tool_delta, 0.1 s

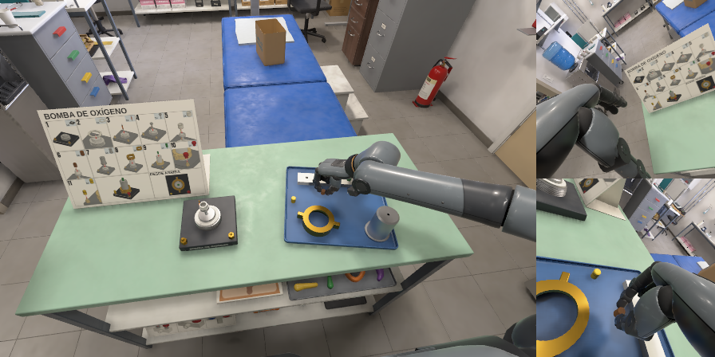R 172 621 473, -1 100 1, -73 -1 68, 0, tips 16 34 123, 25 58 125, 6 44 67, -13 41 59. L -460 222 171, 0 100 -1, 43 -1 -90, 96, tips 17 13 122, 29 -106 123, 6 -107 125, -18 -107 121. Base. Head -8 50. Camera 679, 0 77 64, 100 0 0

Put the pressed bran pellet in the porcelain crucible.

R544529487500500488499t501505499i500495498m500500500r500500500 L500499500 B500500500 E500500
